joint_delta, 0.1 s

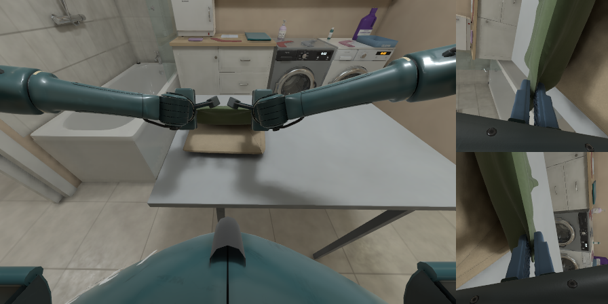R joints 114 27 -121 110 -144 64 16, 589 -93 923, 87 2 -49, 49 -1 87, 8. L joints 108 33 -115 111 -146 67 10, 593 120 925, 87 1 -48, -48 -1 -87, 7. Torso joints 266. Base. Head 0 45. Camera 111 0 1196, 71 0 -71, 0 -100 0

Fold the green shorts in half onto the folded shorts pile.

R509498507478526484475499 L508498507481518489480497 E500500
